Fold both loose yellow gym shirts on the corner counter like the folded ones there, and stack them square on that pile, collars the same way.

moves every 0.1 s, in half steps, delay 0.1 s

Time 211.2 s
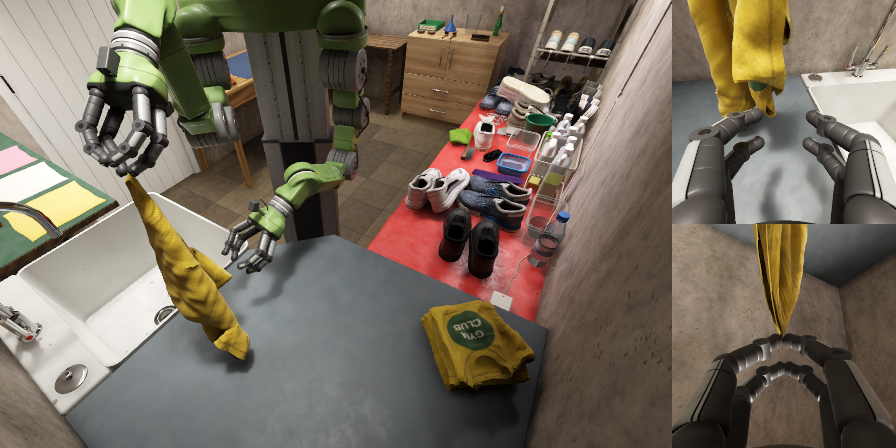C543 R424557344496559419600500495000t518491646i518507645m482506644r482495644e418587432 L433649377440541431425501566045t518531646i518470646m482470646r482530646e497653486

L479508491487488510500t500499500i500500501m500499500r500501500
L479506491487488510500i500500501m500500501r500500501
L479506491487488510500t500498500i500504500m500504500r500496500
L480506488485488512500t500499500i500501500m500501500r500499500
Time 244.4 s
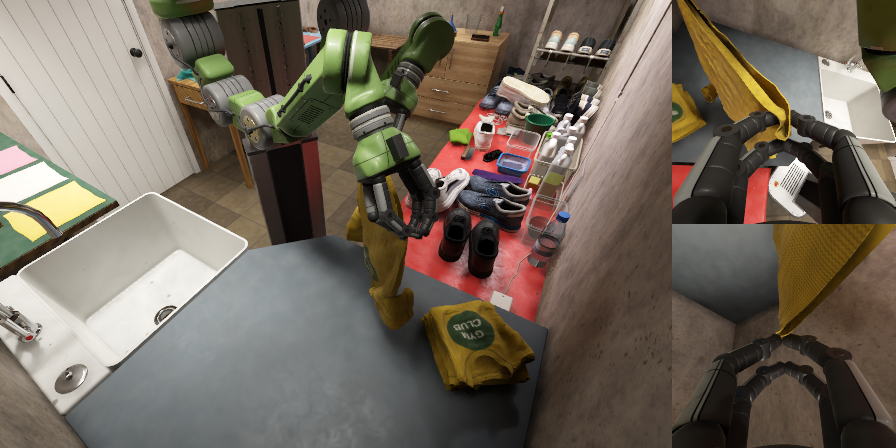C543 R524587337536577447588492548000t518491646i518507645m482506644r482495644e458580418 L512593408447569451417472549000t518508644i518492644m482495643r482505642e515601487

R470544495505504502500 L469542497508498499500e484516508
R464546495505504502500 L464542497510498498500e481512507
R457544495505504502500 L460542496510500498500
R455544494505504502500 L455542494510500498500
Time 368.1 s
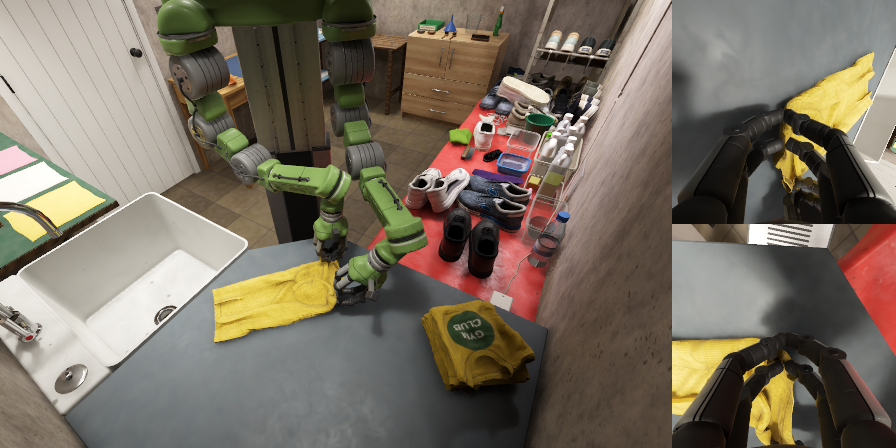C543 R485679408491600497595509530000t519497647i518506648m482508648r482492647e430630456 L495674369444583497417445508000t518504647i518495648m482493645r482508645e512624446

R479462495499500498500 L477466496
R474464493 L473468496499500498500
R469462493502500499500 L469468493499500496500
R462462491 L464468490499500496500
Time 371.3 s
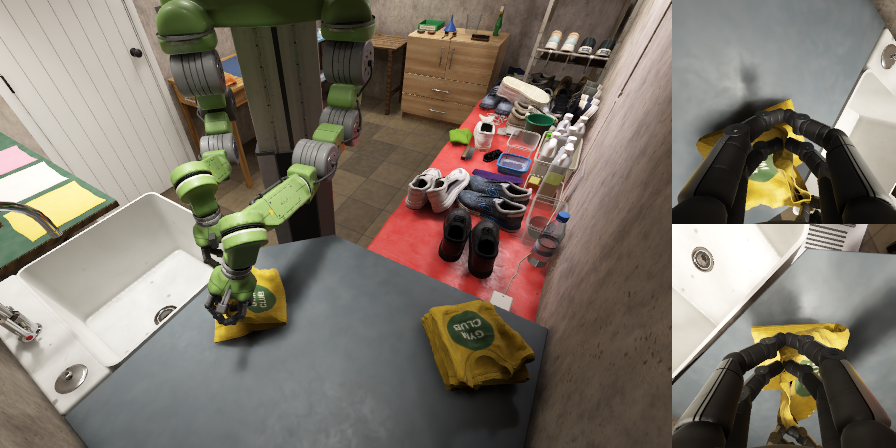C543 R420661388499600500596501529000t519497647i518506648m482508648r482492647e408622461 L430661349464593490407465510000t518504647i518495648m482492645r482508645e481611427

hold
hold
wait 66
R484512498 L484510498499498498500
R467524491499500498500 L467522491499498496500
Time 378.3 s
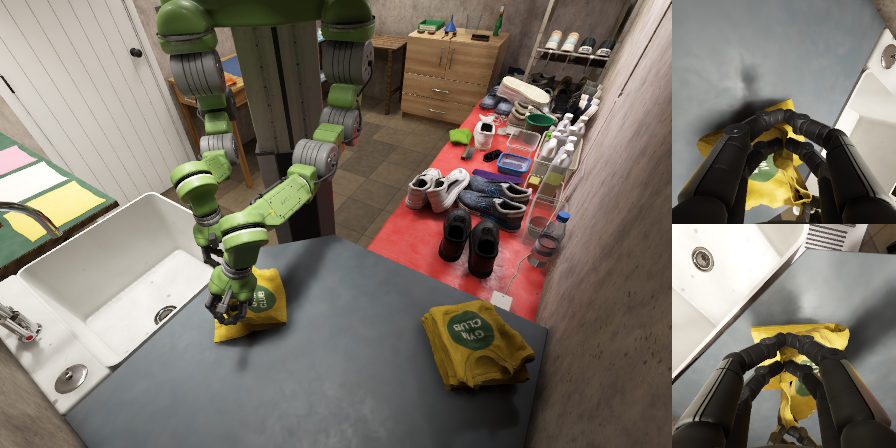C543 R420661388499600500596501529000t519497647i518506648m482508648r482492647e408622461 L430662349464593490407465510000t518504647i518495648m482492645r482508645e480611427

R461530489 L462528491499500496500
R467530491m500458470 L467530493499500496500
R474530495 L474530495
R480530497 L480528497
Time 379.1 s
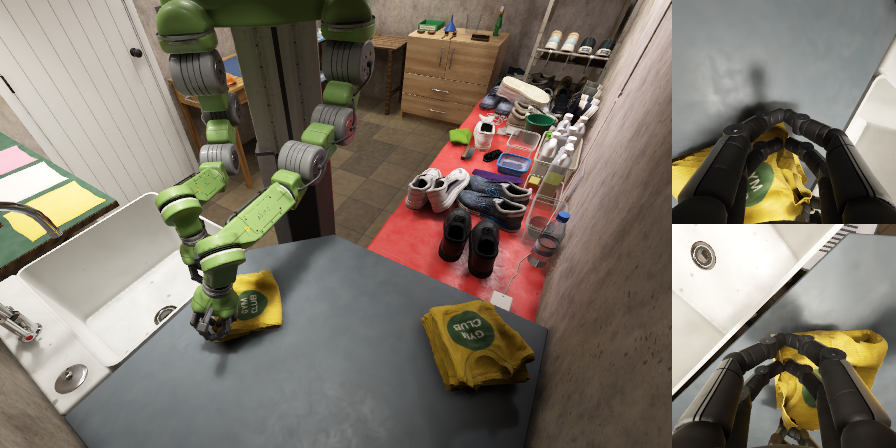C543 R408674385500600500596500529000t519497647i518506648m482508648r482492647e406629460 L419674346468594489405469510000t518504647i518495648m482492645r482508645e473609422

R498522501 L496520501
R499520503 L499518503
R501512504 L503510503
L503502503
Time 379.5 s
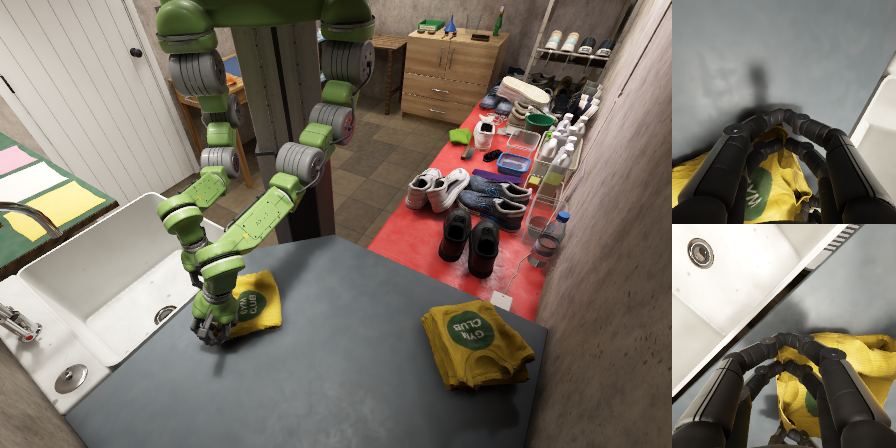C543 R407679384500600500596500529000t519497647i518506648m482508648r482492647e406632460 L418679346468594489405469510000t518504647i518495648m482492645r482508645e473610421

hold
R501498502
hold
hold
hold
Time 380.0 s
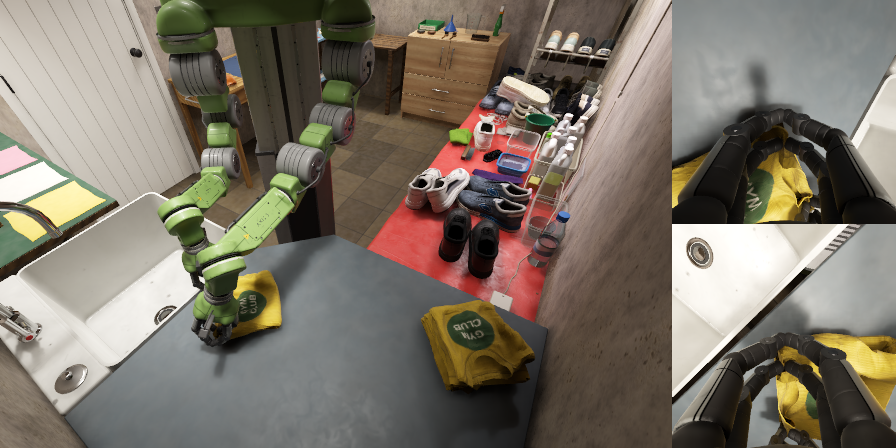C543 R407680384500600500596500529000t519497647i518506648m482508648r482492647e406632460 L418679346468594489405469510000t518504647i518495648m482492645r482508645e473610421

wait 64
L501498502
R498500501 L498498501
R494500500 L494500500
R491500499 L494502500501500502500
R493500498 L494498500
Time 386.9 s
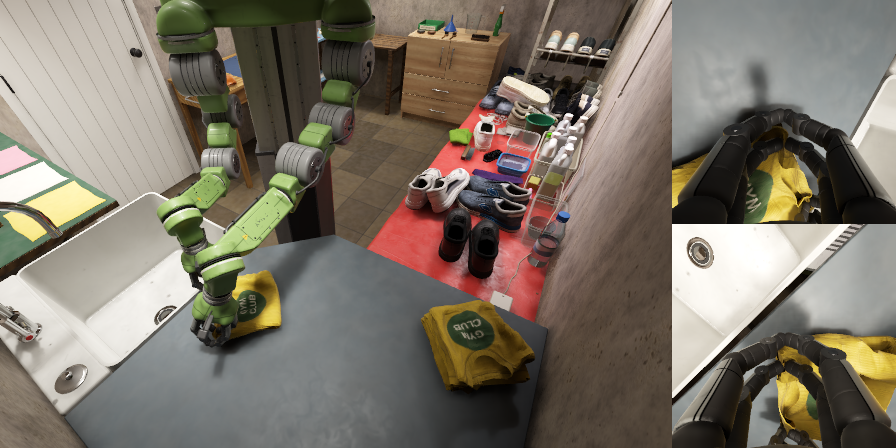C543 R406680384500600500596500529000t519497647i518506648m482508648r482492647e406633460 L417680345468594489405469510000t518504647i518495648m482492645r482508645e472609420

L498498501
hold
R501500504
hold
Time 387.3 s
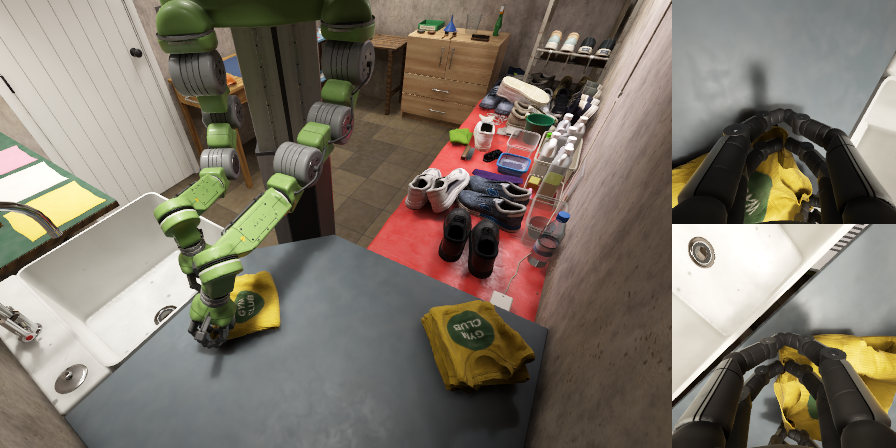C543 R405680384500600500596500529000t519497647i518506648m482508648r482492647e405633460 L416680345467594489406468510000t518504647i518495648m482492645r482508645e471609420

hold
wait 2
R501498502t500526483i500461472m500460472r500539474 L499498503t500474483i500539471m500533479r500467478
R498498501t500517490i500472483m500471483r500529484 L498498501499500503500t500483490i500527483m500523488r500476487
R496498500t500499497i500494495m500493495r500507496 L496496501t500500497i500504495m500505498r500495497
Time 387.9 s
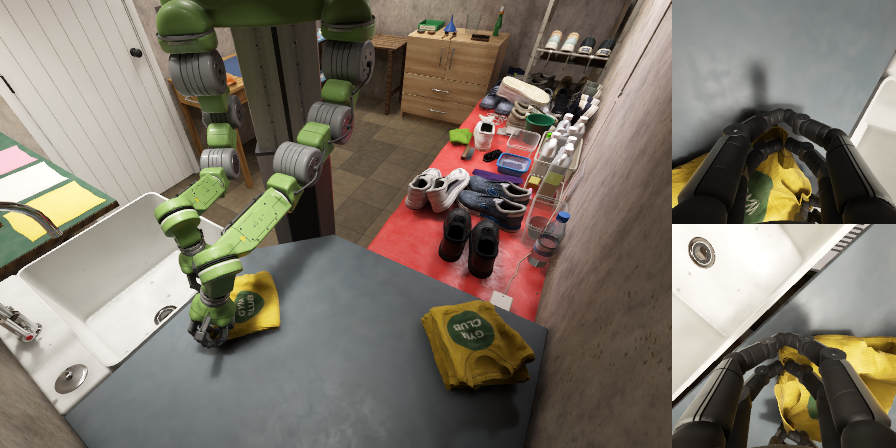C543 R405680384500600500596500529000t519497647i518506648m482508648r482492647e405633460 L416680345466594489406467510000t518505647i518495648m482492645r482508645e471609420

R496498500t500497500i500500499m500498499r500502500 L496496501t500504500i500496499m500499502r500501501
R496498501t500493500i500506499m500504498r500496499 L496496501501500502500t500509500i500490499m500492501r500507501
R494498502t500497501i500503500m500502499r500497500 L496496501t500504501i500494500m500494502r500505501
R494498500t500493500i500508500m500508498r500492499 L496496500t500508500i500491500m500491500r500509500
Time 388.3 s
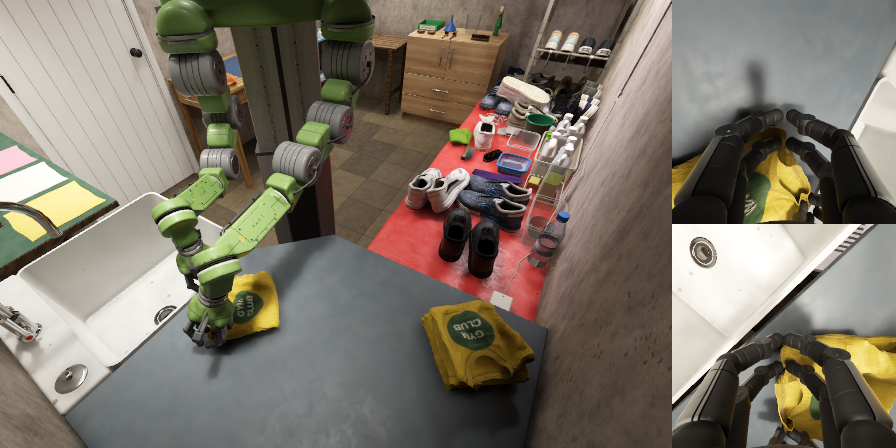C543 R404680383500600500596500529002t519491647i518509646m482510647r482490647e405633459 L415679345466593489406467510006t518511646i518490646m482489646r482511646e471608420

R496498500t500498500i500503500m500503500r500497500 L496494500499500503500t500503500i500497500m500497500r500503500
R496498500t500493500i500507500m500506500r500494500 L496496501t500507500i500492500m500494500r500506500
R496498500t500497500i500503500m500502501r500498500 L496496501t500503500i500497500m500498500r500502500
R494498500t500493500i500508500m500507500r500493500 L494496502501502502500t500506500i500493500m500494500r500506500
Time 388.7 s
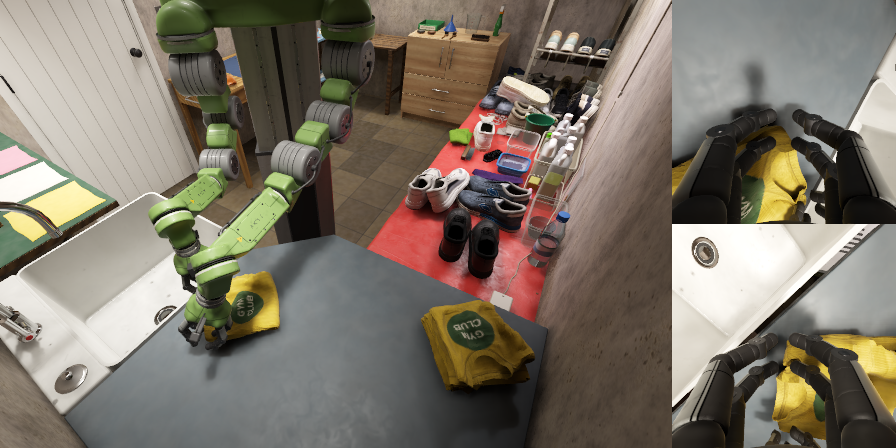C543 R402680383500600500596500529015t519484647i518515647m482516646r482484646e405632459 L413679344465593489407466510021t518519646i518482646m482482647r482518647e470607419

R492500501t500493500i500508500m500507500r500493500 L494494500
R490498497i500506500 L491496499500500504500
R488498496 L489498498500500504500
R486496497 L489496498500500504500
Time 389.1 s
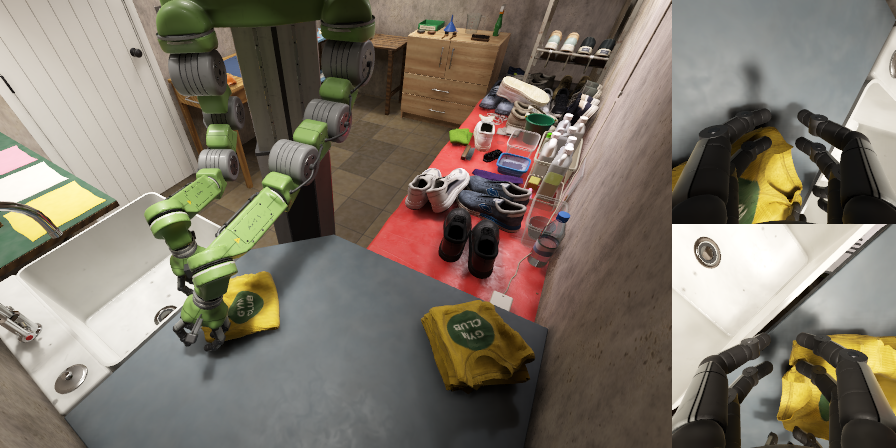C543 R400680382500600500596500529029t519477647i518522647m482522646r482478646e404632458 L410679343462592489408463510029t518522646i518477646m482477647r482523647e469605417

R484496498 L486494497500500504500
R484494498 L485494499500500504500
R484492498 L484490498500500504500
R486486497 L487486499500502504500
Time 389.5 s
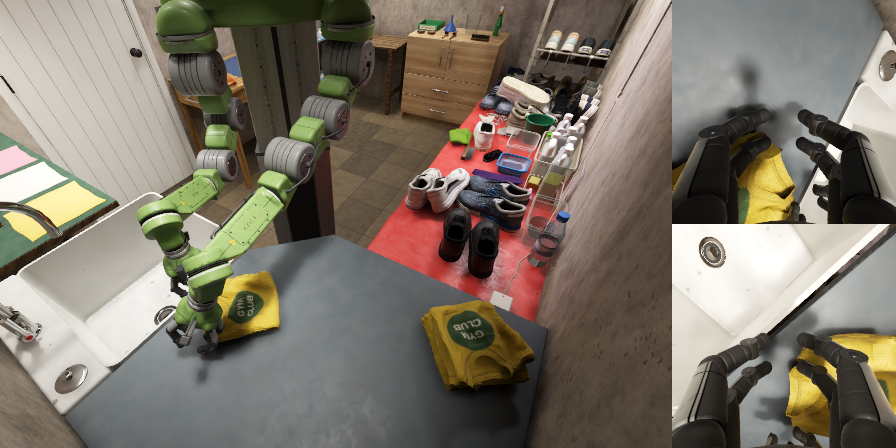C543 R396680381500600500596500529030t519477647i518523647m482523646r482477646e404632457 L407678342460591489409461510029t518522646i518477646m482477647r482523647e468603416

R490480497 L489478500500502504500
R493470498 L494470502
R496460501t500498500i500502500m500502500r500498500 L499460503t500503500i500498500m500498500r500502500
R503452503 L506450504
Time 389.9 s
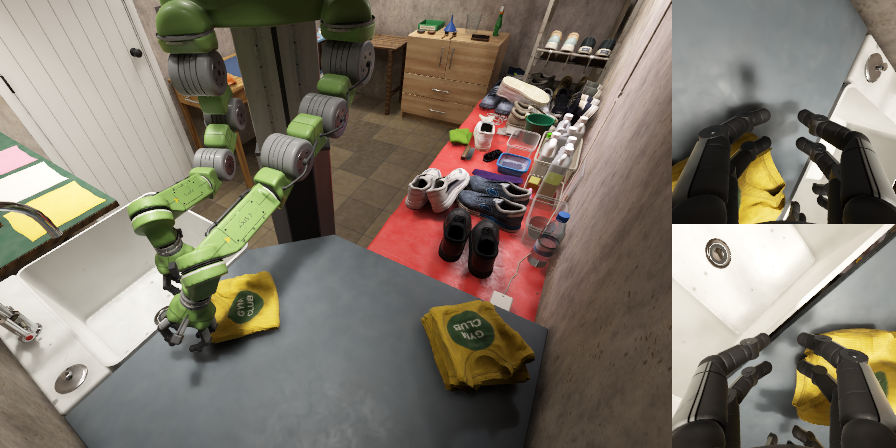C543 R394674380500600500596500529030t519477647i518523647m482523646r482477646e403629455 L405672341458590490410459511030t518523646i518477646m482477647r482523647e467599415

R510450505i500502500m500502500 L509446507t500502500m500498500r500502500e507500506
R508466505 L508464505
R503486503 L506486504
hold
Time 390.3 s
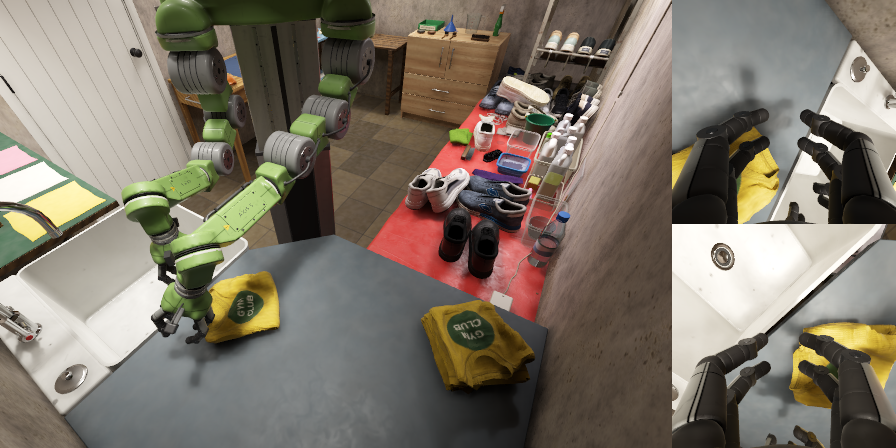C543 R395667381500600500596500529034t519475647i518525647m482525647r482475647e403624455 L406664342458590490410459511034t518525646i518475646m482475647r482525647e468600416

hold
hold
R505498502500498500500 L505498502500498500500 B500500499
R507498502 L510498503 B500500497
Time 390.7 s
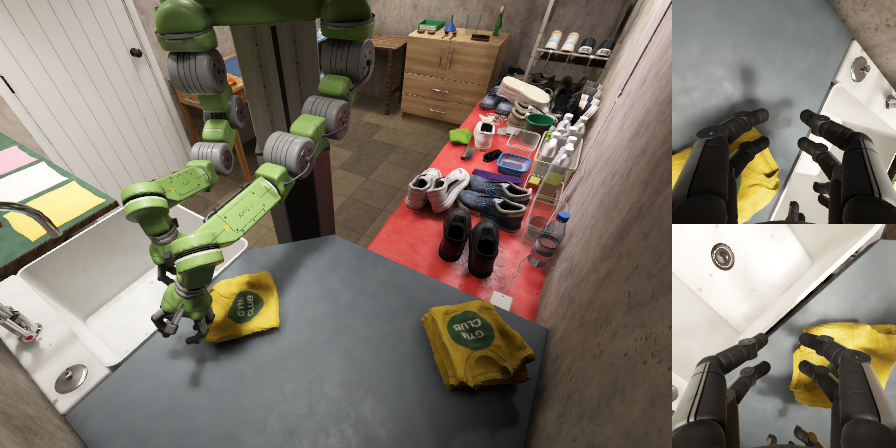C543 R395667380500600500596500529034t519475647i518525647m482525647r482475647e403624455 L406664341458590490409459511034t518525646i518475646m482475647r482525647e468600416

R509498501500498500500 L511498502500498500500 B501501494
R512498498500496500500 L515498501500496500500 B501502492
R516498496 L521498498 B502502490
R518498495500496500500 L525498499500496500500 B502502489
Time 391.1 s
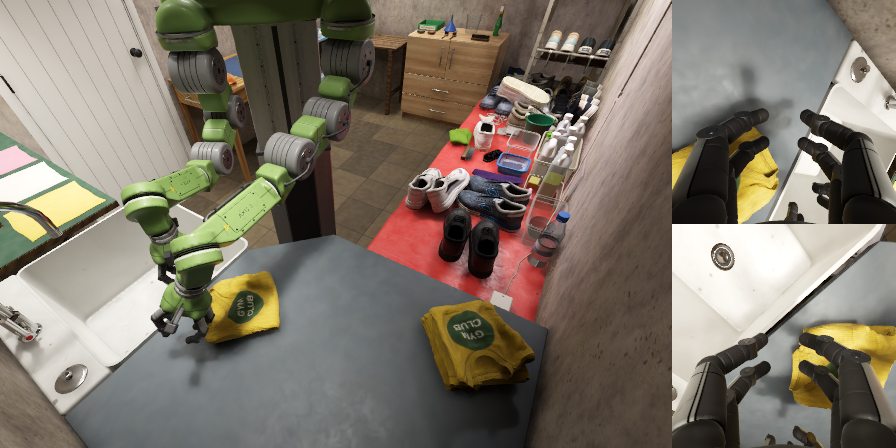C543 R395667380500600500596500529034t519475647i518525647m482525647r482475647e403624455 L406664342458590490409459511034t518525646i518475646m482475647r482525647e469601416

R518498495500494500500 L527498498500494500500 B502502487
R519498495500494500500 L530500499500494500500 B502502485
R524498495498494501500 L532498498500494500500 B503502483
R526498494498492501500 L535498497499492498500 B503503481
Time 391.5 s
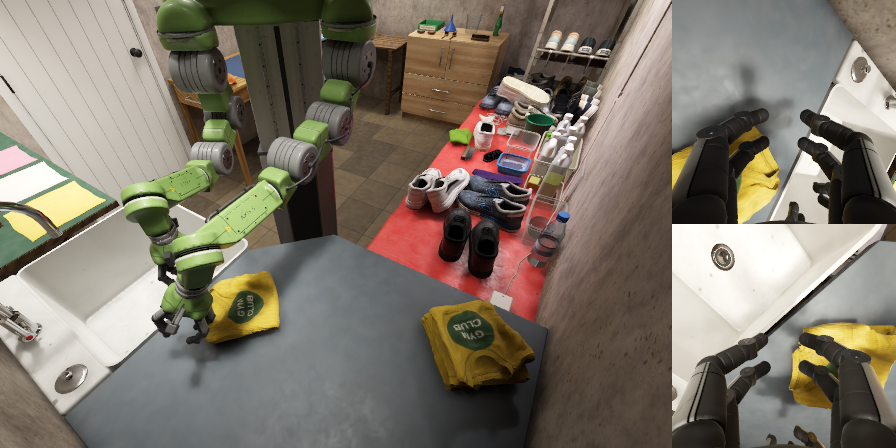C543 R395667380500600500596500529034t519475647i518525647m482525647r482475647e403624455 L406664342458590490409459511034t518525646i518475646m482475647r482525647e469604416

R527500492500492500500 L537498496500492500500 B503503480
R529500491500492500500 L541498495500492500500 B503503479
R531498492500492500500 L543498494500492500500 B503504478
R531496490499492498500 L542498497500492500500 B504504477
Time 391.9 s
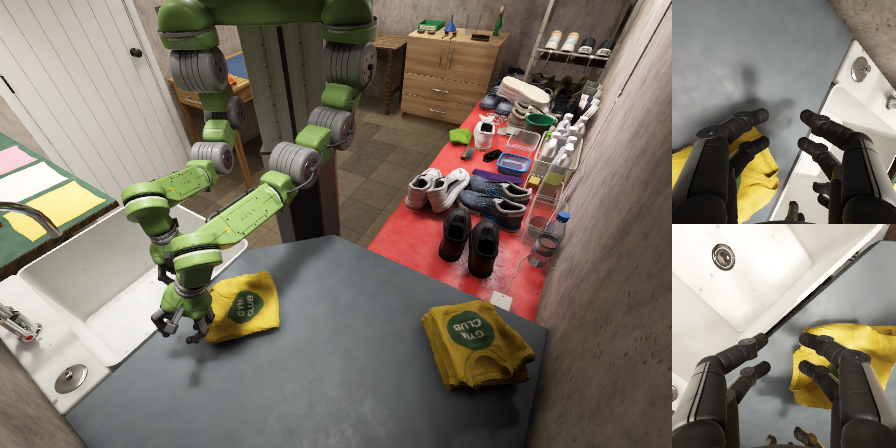C543 R395667381500600500596500529034t519475647i518525647m482525647r482475647e403624455 L405664342458590490409459511034t518525646i518475646m482475647r482525647e470607415

R531498490499490498500 L543498496500492500500 B504504477
R531498490500490500500 L545498493500490500500 B504503476
R531500490500490500500 L543500494500490500500 B503504476
R531500492500492500500 L543498496500490500500 B503504476
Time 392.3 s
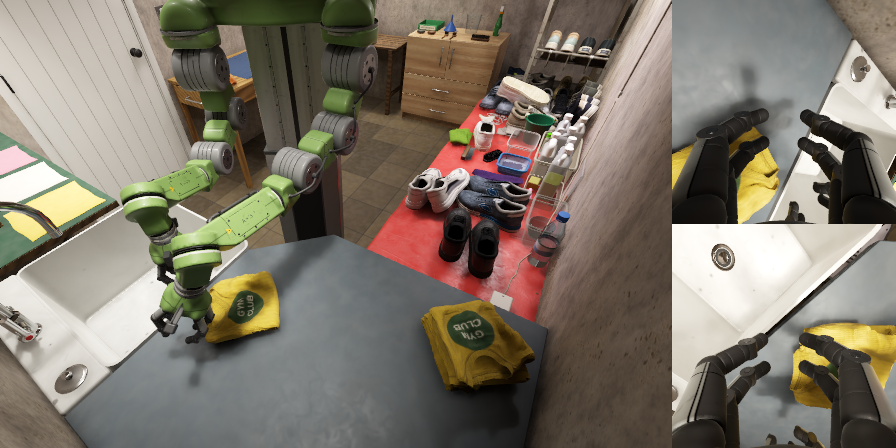C543 R395667380500600500596500529034t519475647i518525647m482525647r482475647e403624455 L405664342458590490409459511034t518525646i518475646m482475647r482525647e471609415

R531498492498492501500 L543498496500492500500 B504504477
R531496490498490501500 L543498494500492500500 B504503477
R530498488500490500500 L540500493500492500500 B503503478
R528500489500492500500 L538500494500492500500 B503503479
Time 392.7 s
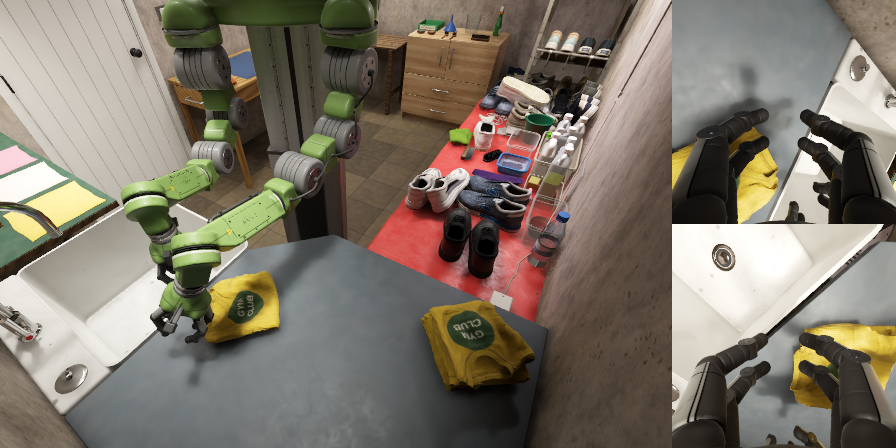C543 R394667381500600500596500529034t519475647i518525647m482525647r482475647e403624455 L405664342458590490410459511034t518525646i518475646m482475647r482525647e472612414

R527498492499492498500 L537498496500492500500 B503503480
R526498494499492498500 L535498497500492500500 B503503481
R524498495500494500500 L533498496500492500500 B503503482
R519498495500494500500 L531498497500494500500 B503503484
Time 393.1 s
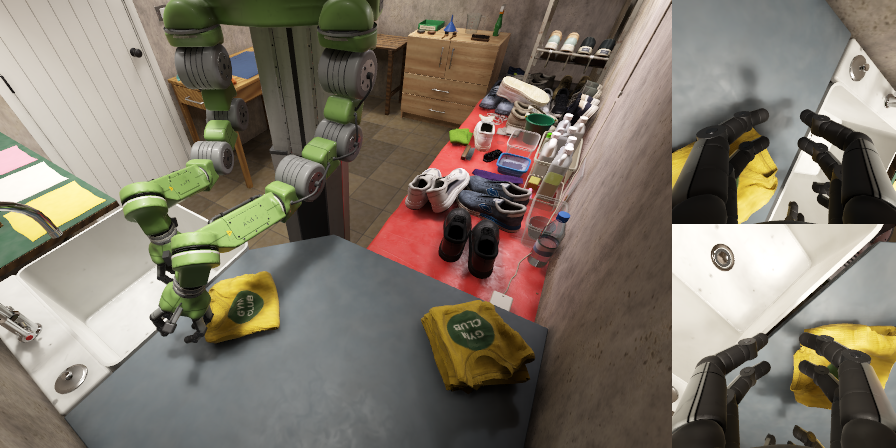C543 R394667381500600500596500529034t519475647i518525647m482525647r482475647e403624455 L405665342458590490410459511034t518525646i518475646m482475647r482525647e473614413

R517498493500494500500 L526498496499496498500 B502502486
R516498496 L523500498499496498500 B502502488
R514498497498496501500 L517500500500496500500 B501502490
R510498498 L515498501500496500500 B501501492
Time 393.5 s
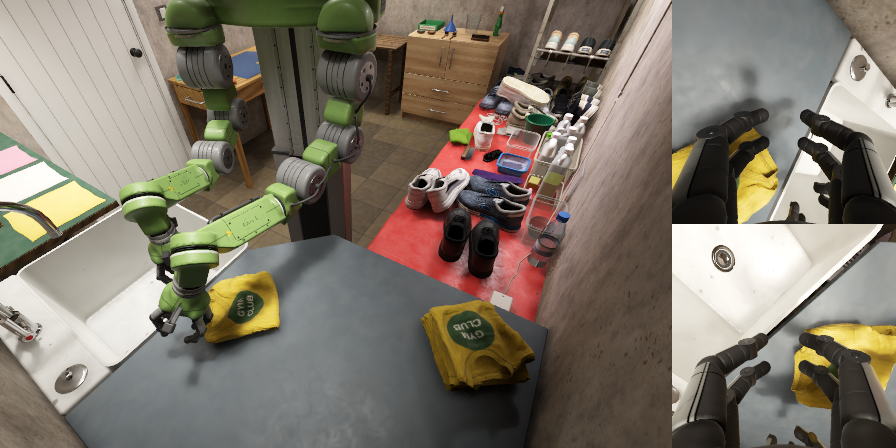C543 R394667381500600500596500528034t519475647i518525647m482525647r482475647e404624455 L404665342458590490409460512034t518525646i518475646m482475647r482525647e473615413

R509498501500498500500 L513498499 B501501494
R507500502 B501501496
L503498501
L503498501
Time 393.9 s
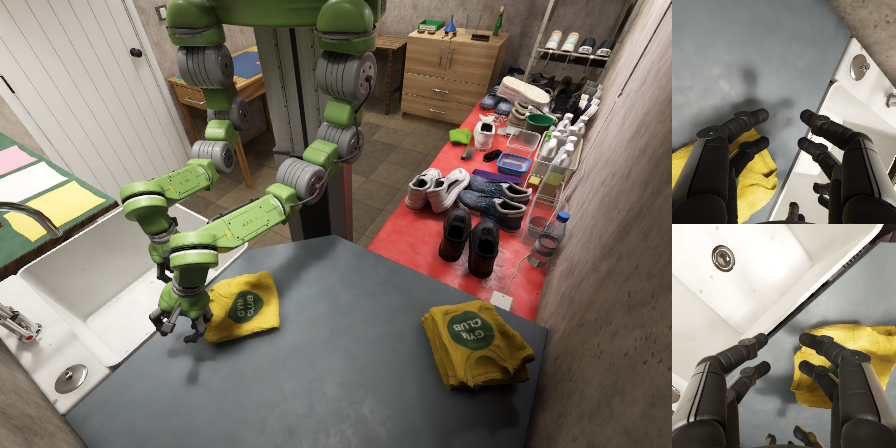C543 R394667381500600500596500528034t519475647i518525647m482525647r482475647e404624455 L404664342458590490409460512034t518525646i518475646m482475647r482525647e473616412

hold
hold
R506500504499508498500t500499500i500501500m500501500r500499500 L506500504500506500500t500501500i500499500m500499500r500501500
R511502506499516498500t500498500i500502500r500498500 L512502504499512498500i500498500r500502500
R516502507497522497500m500501500 L517504504500516496500t500501500m500499500
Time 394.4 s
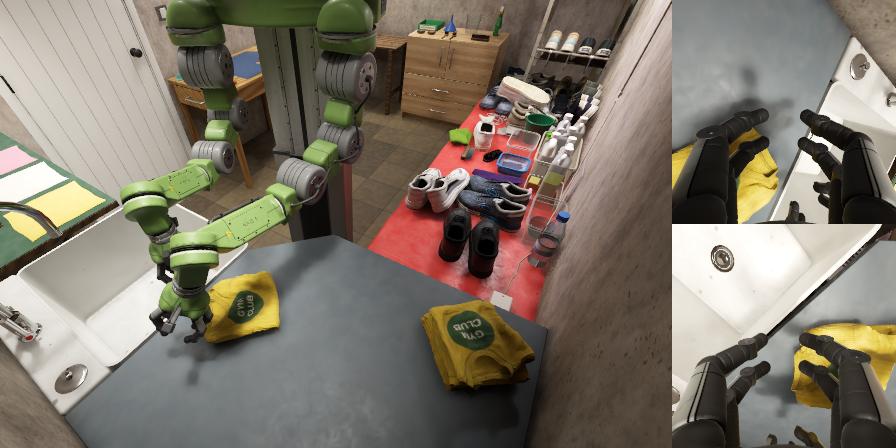C543 R395667381501600500597499524035t519475647i518525647m482525647r482475647e404625456 L405665342458590491410460515035t518526647i518475646m482475647r482525647e474616412

R517502506497524497500m500502500r500498500 L519502505500520496500t500502500i500498500m500498500
R518502508498526494500i500501500 L520502507501522497500r500501500
R519502510498530494500t500498500i500502500m500502500r500498500 L522504507501522497500t500502500i500498500m500498500r500502500
R521504509498532494500 L522506507500524496500i500499500
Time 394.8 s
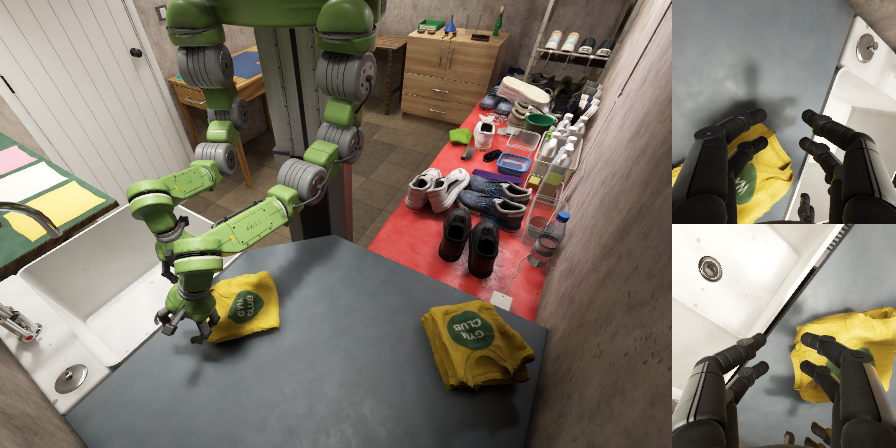C543 R398668382503600498600497508038t519473647i518527647m482527647r482473647e405627457 L408665343460591497411462526038t518527647i518473646m482473647r482527647e474615411

R523504508498532494500i500502500m500502500r500498500 L524506508500526494500t500501500i500498500m500498500r500502500
R523504510496534495500 L524504508500528496500t500501500i500499500
R523504510495536493500t500499500i500501500m500502500 L524504508500528496500t500501500i500498500m500498500r500501500
R523504510497538493500i500501500m500501500r500499500 L526506507500528494500t500501500i500499500m500499500r500501500
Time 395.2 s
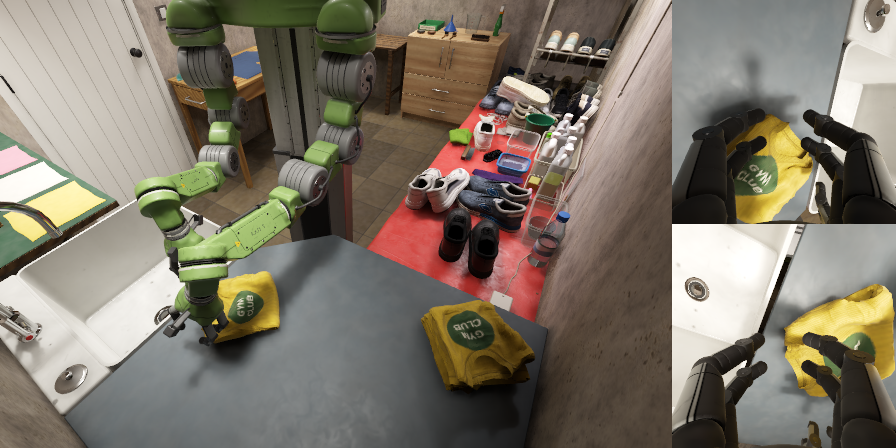C543 R403669384506600494598493480042t519471647i518529647m482529647r482471647e406632461 L414667345463593506418465545042t518529647i518471646m482471647r482529647e475614408

R524504512497538493500t500498500i500502500m500502500r500498500 L527508509500528494500t500502500i500498500m500498500r500502500
R526506511497538493500 L527506509500530496500
R526506511495538493500t500498500i500502500m500502500r500498500 L527506509502530495500t500502500i500498500m500498500r500502500
R525504510496538495500 L526506507502530495500
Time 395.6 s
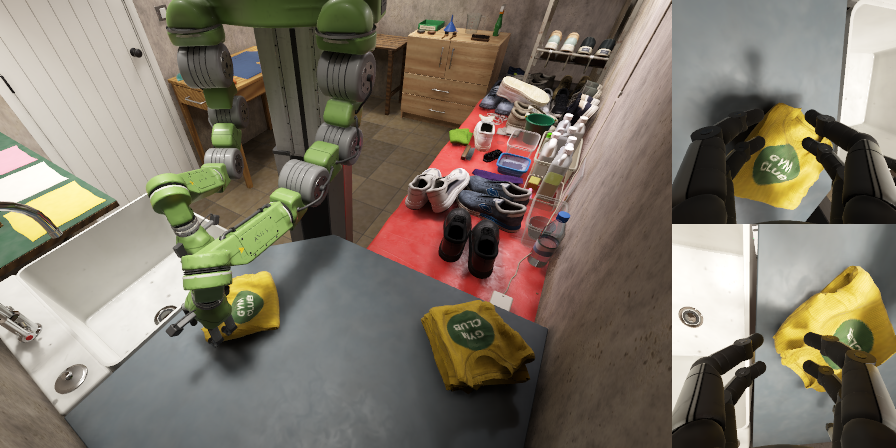C543 R408670386509599490589487456045t519470647i518530647m482531647r482469647e406636464 L419669346468594512427468560045t518531647i518469646m482469647r482531647e476613407

R525504510498538494500t500498500i500502500r500498500 L526506507500530494500t500502500i500498500m500498500r500502500
R523504510497538493500m500501500 L525506510500528494500t500501500i500499500m500499500
R524506512497538493500m500502500 L524504508500528496500t500501500i500499500m500499500
R524504512498536494500i500501500r500499500 L524504508500528496500t500501500i500499500m500499500r500501500
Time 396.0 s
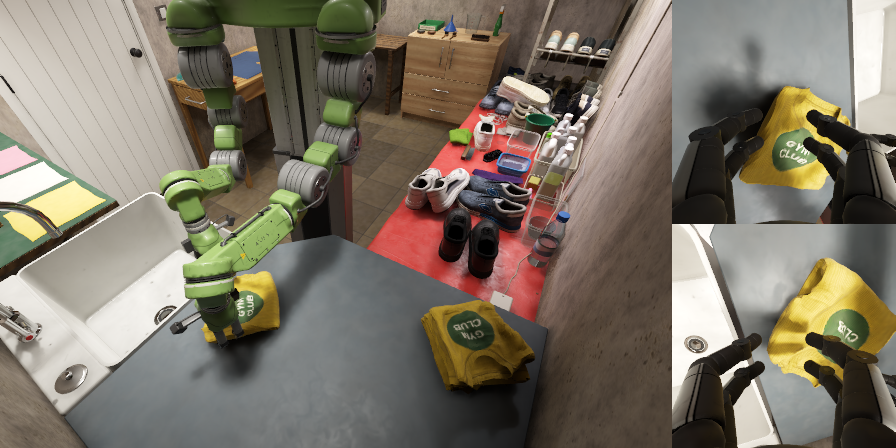C543 R413671387510598484572482433048t519468647i518532647m482532647r482468647e408640468 L425670348476595519441470575049t518532647i518468646m482468647r482532647e475612405

R523504510496534495500t500498500i500502500m500502500r500498500 L523506508500526494500t500502500i500498500m500498500r500502500
R521504509496532495500 L521506509500524496500
R519504510498530494500t500498500i500502500m500502500r500498500 L520504507500522496500t500502500i500498500m500498500r500502500
R518504508498528494500e501504504 L520504507500522496500e498506494
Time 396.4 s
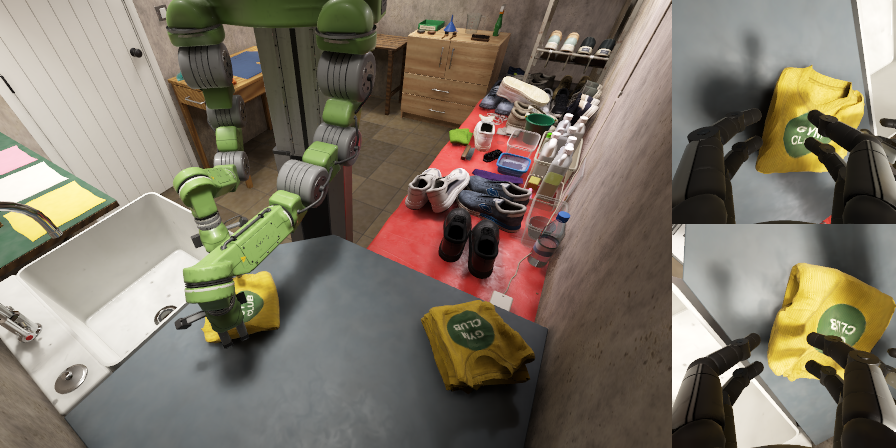C543 R418672389509597479551478417051t519466647i518534647m482534647r482466647e408643472 L430672349483596523456472585051t518534647i518466646m482466647r482534647e475611403

R517504506498526494500t500498500i500502500m500502500r500498500e501502514 L517504506500520496500t500502500i500498500m500498500r500502500
R516502507496522495500e501502513 L515504505500518496500t500501500
R513500506497518497500e502504510 L513502506501514497500
R507500506499510498500e501504504 L508500505499508498500
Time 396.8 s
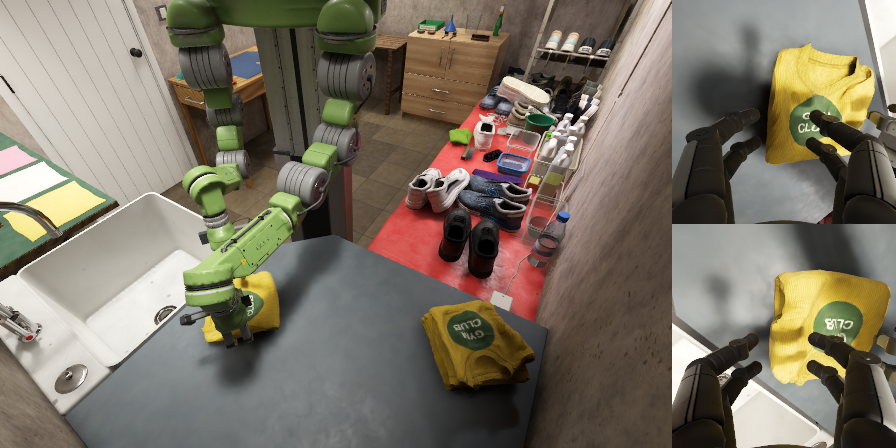C543 R422673390508597476533474409055t519464647i518535647m482535647r482465647e409644475 L434673350490596526468472591055t518536646i518465646m482465647r482535647e475612403

Re502502499 L503498503
L501500502500500500500
R500500500
L501498502
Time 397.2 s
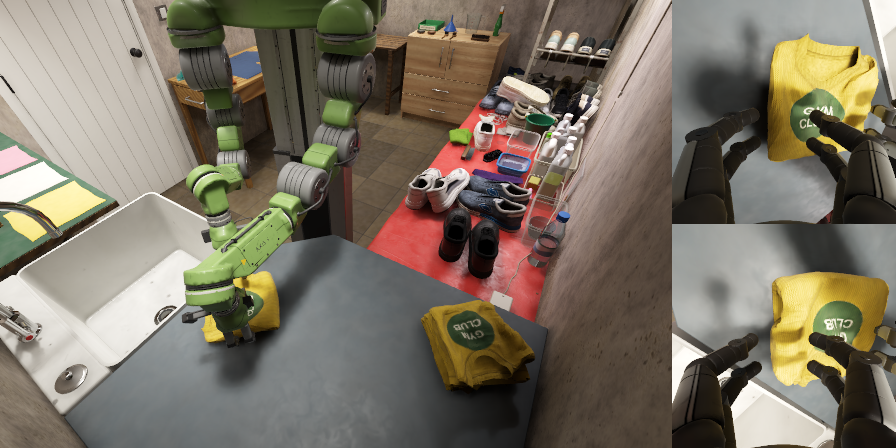C543 R422673391508597475529474408056t519464647i518536647m482536647r482464647e409645476 L435673350492596526472473592055t518536646i518464646m482464647r482536647e475612403

L501500504
R501506502 L501506504
R503512501 L499512503
R503518501500502500500 L499518503
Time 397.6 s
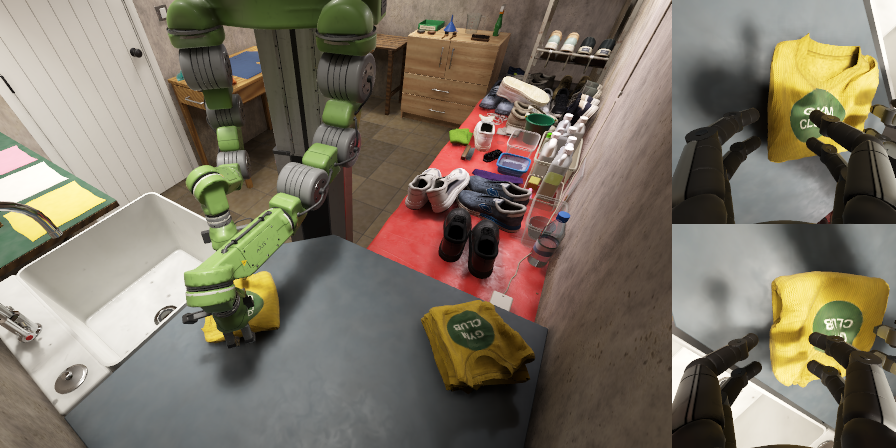C543 R422674391508597475529474408056t519464647i518536647m482536647r482464647e409645476 L435674350492596526471472592055t518536646i518464646m482464647r482536647e475613403

R502522499 L499522503500502500500
R502526499 L501524502
R502526499 L499524503
R503524501498502501500 L499524503
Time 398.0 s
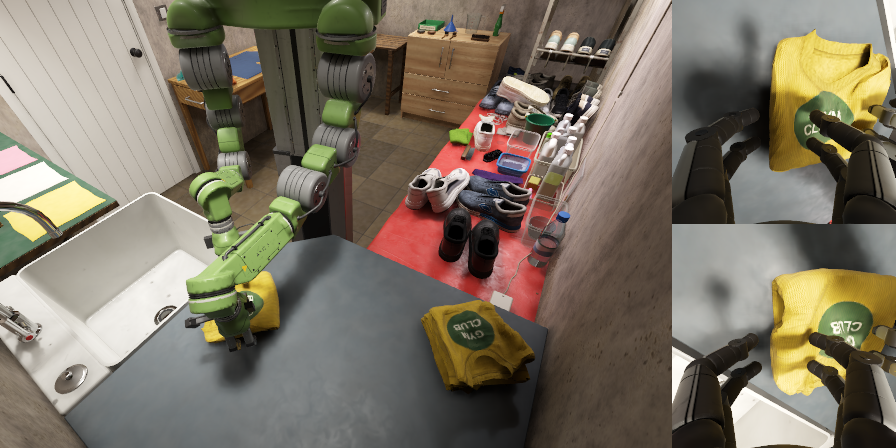C543 R423679390508597475528474408056t519464647i518536647m482536647r482464647e409646477 L435679351492596527472472592055t518536646i518464646m482464647r482536647e475615403

R503522501 L499522503498502501500
R502520499 L501518502
R500516500 L501516504
R502508499 L500510504500500500500
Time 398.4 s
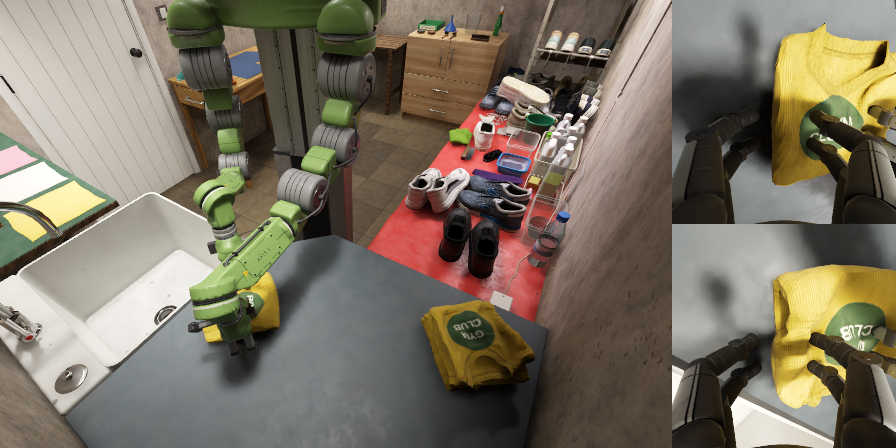C543 R423684389507596475527474407056t519464647i518536647m482536647r482464647e408648478 L434684351492596526473473592055t518536646i518464646m482464647r482536647e475617403

R502508499t500502500i500498500m500498500r500502500 Lt500498500i500502500m500501500r500498500
R501508497t500504499i500494499m500494499r500506499 L498506507t500495499i500507499m500507499r500493499
R501510497t500509499i500487498m500487498r500513498 Lt500490498i500515497m500515497r500485497
R502508495t500518497i500476494m500476494r500524494 L500506506t500483496i500525494m500525494r500475493
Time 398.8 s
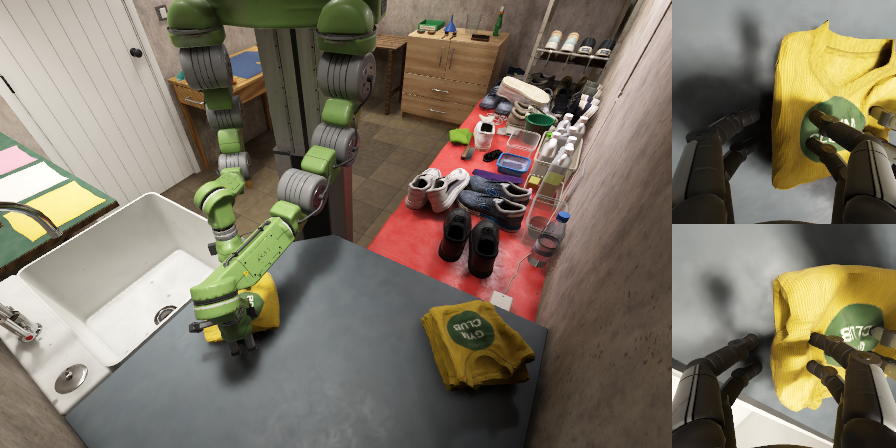C543 R423685389507597475527474407050t519466646i518532646m482532646r482468646e409648477 L434685351492596526473473593047t518532646i518469646m482468646r482532646e474618403

R503506497t500519496i500475493m500475493r500524493 L500502506t500482496i500525493m500525493r500475493
R501504497t500497501i500507502m500507502r500493502 L500500506t500488498i500514497m500515497r500485497
R502502499t500492503i500514505m500516505r500486505 Lt500495500i500504500m500505500r500494499
Ri500517504m500518505 L500500506t500502502i500495503m500496503r500500501
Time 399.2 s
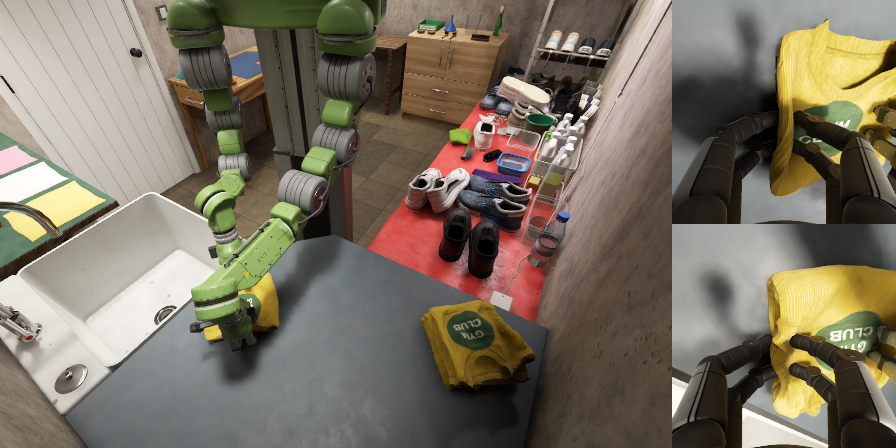C543 R423686388507597475527474407025t519479644i518520645m482519644r482481644e409648477 L434686352492596526473473592005t518514642i518492640m482492641r482512642e475618404

R501502502t500496503i500506502m500509503r500497502 Lt500507503i500489505m500490504r500507503
R500506500i500498500m500502501r500499501 L500502506t500511503i500484505m500485505r500513504
R502508499t500502500i500488498m500489498r500506499 L500502506t500507503i500489504m500489504r500511504
R501508497t500510497i500478493m500477493r500517495 L500502504t500504502r500509503
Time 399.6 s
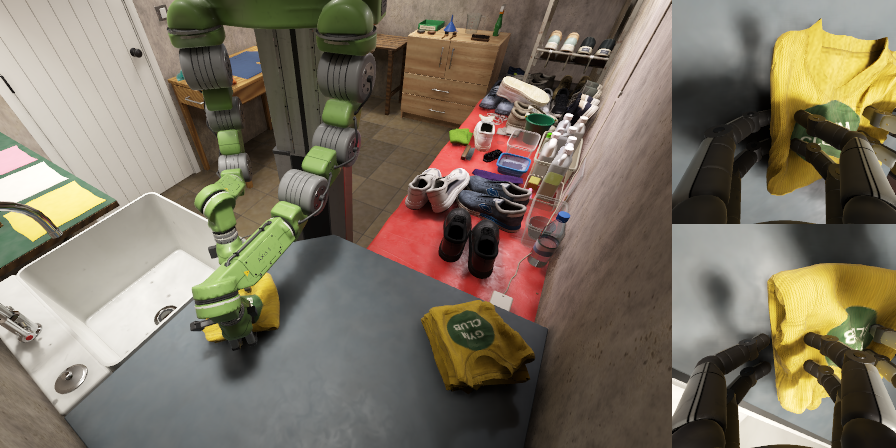C543 R424685387507596475527474408037t519477646i518530647m482531648r482476646e409648476 L434686353492596526473473592022t518520645i518482645m482483645r482517645e475619404

R500510496t500518493i500471488m500469488r500527489 L500504504t500499501i500499501m500498501r500502501
R502506495t500517494i500475489m500474489r500524490 L500506504t500496499i500503500m500503500r500495499
R503502497t500509498i500488497m500488496r500511496 L498506507t500491497i500511497m500511497r500486496
R502502499t500505500i500493499m500491498r500508498 L497506510t500485495i500520493m500520493r500477492
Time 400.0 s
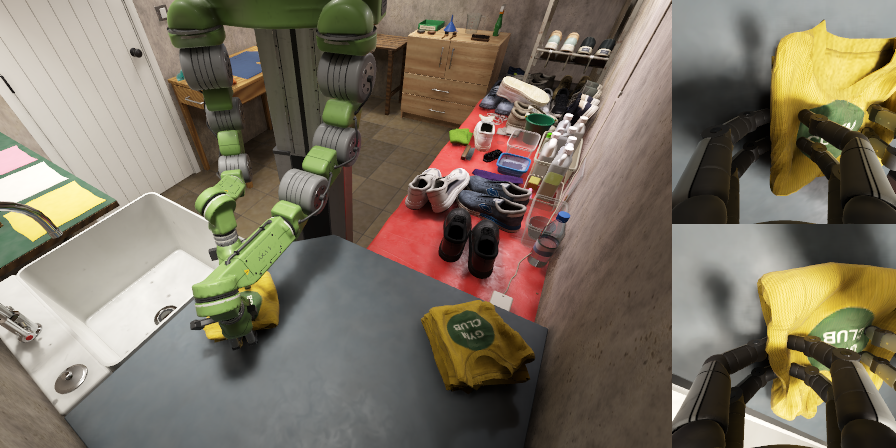C543 R424687386507596475527474407003t518489642i518508641m482511642r482492641e409648475 L434686353492596526473473592023t518521646i518482645m482482645r482521646e475619405

R502502499t500506499i500491498m500489497r500510497 L499504509t500481492i500525488m500525488r500473487
R502504499t500507498i500490497r500511497 L500502506t500483492i500522489m500522489r500476488
R503506497t500509496i500488495m500486494r500514495 L500506504t500486495i500516493m500518492r500478490
Rt500510496i500488495m500486494 L500506504t500487495
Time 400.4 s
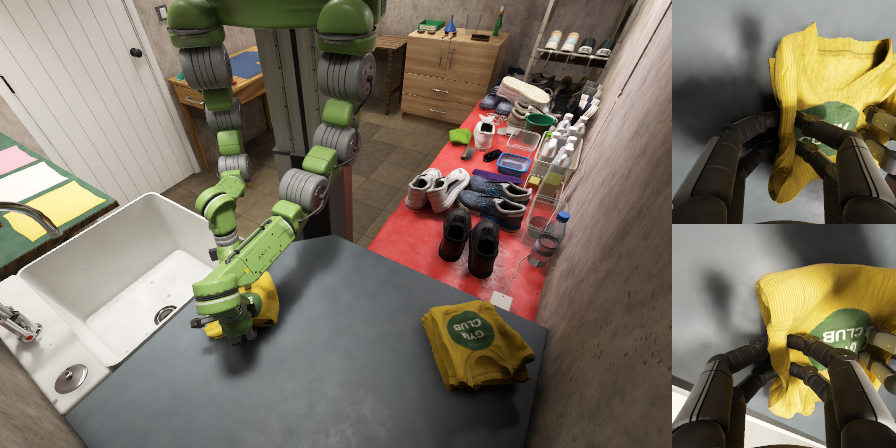C543 R424686386507596474527473408003t518489644i518508643m482510643r482491643e409648475 L433687355492596526473473592001t518512643i518494641m482493642r482511643e475619406

R503508497t500512495i500485493m500483492r500517492 L500506504t500483493i500520490m500522489r500474487
R501508497t500516492i500479489m500476488r500523488 L500508506t500480490i500524486m500526485r500470483
R501508497t500519490i500475486m500472485r500527485 L499508509t500479489i500526485m500528484r500469482
R501508497t500521489i500472484m500470483r500529483 L499510509t500478488i500527483m500529483r500467481
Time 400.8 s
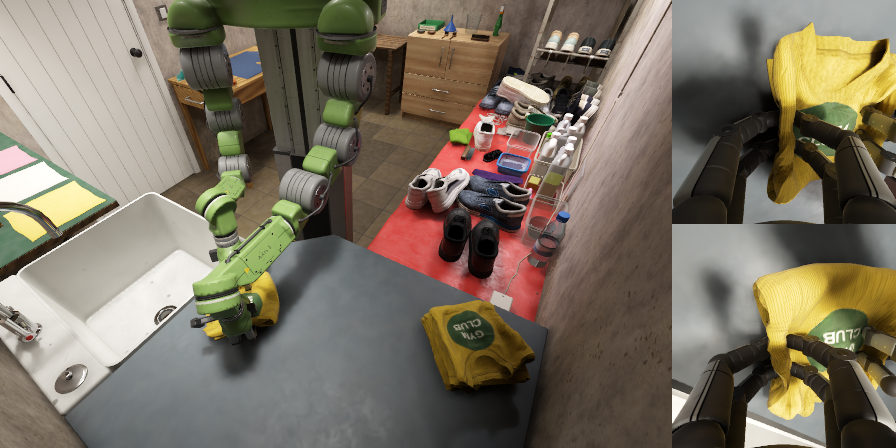C543 R424686385507596474527473408002t518490644i518508643m482510643r482492643e409648474 L433687355492596526473473592001t519511644i518494642m482493642r482511644e475620406

R503510497t500522488i500472483m500469482r500530482 Li500528483m500529482
R501510497i500471483 L500510506m500530482
Lr500467480
hold
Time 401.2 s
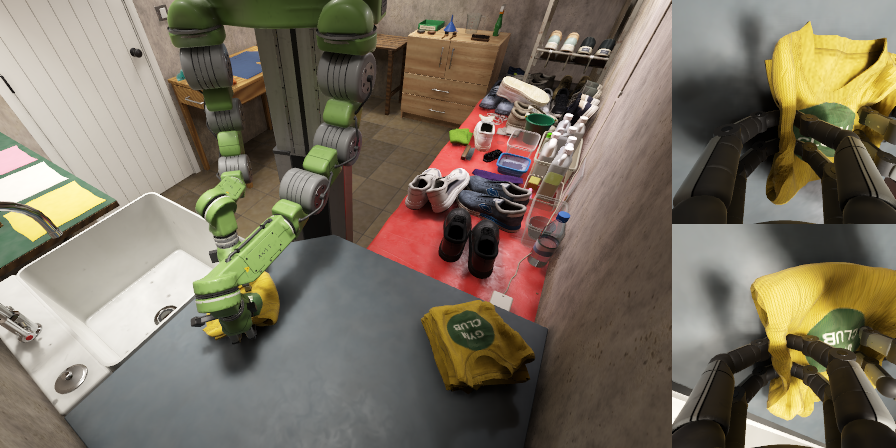C543 R424687385507596474527473408001t518490644i518508643m482510644r482492643e409648474 L433687355492596526473473592001t519511644i518494642m482493643r482510644e475620406

Rm500469481
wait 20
R502502499 L500504506
R502496499503500501500 L502496506
R502488499i500471482 L503488503
R504480500502500499500 L503480503497498499500t500478488
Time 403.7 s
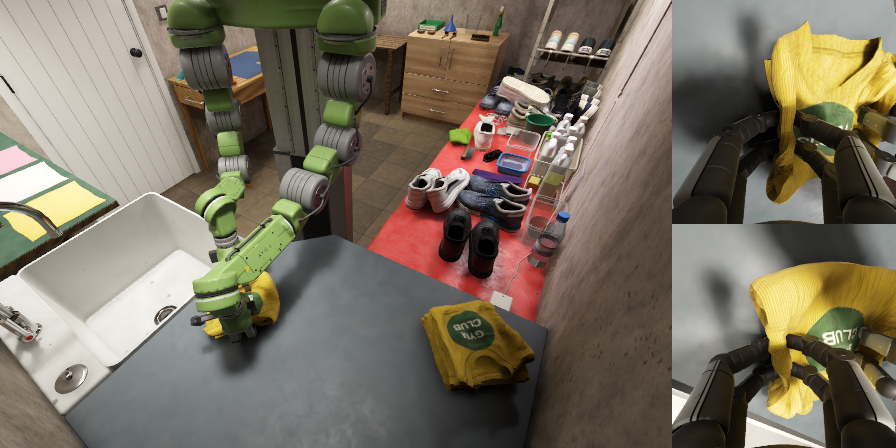C543 R424685384507597475527474407001t518490644i518507643m482510644r482492643e409648473 L433685356492596526473473592001t519511644i518494642m482493643r482510644e475619407

R505474502502498499500 L503474503m500530481
R503470503503498501500 L504470505
R503470501 L505470502498500501500
R504472500 L504472500
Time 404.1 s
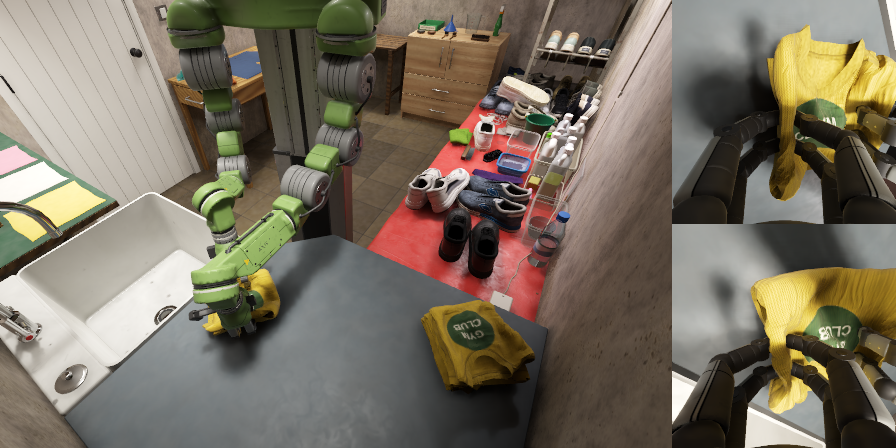C543 R425680384507597477528476407001t518490644i518507643m482510644r482492643e410646471 L434680356492597525472474593001t519511644i518494642m482493643r482510644e476618408

R504472500503500501500 L504474500499498498500
R502476499 L503476501499498498500
R502478499502498499500 L503478501
R501484502r500530481 L503482503
